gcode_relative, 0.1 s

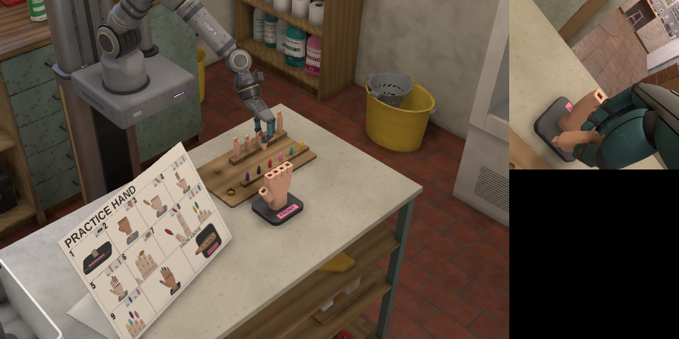R 557 119 175, -1 -10 -99, 100 0 -1, 12, tips 13 27 104, 18 51 105, 4 52 105. Base. Camera 1618 -879 1251, -57 52 -63, 67 74 0

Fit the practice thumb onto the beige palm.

G91 G1 X14.8 Y-17.6 Z3.9 A1.9 B-0.3 C0.0 S0.0
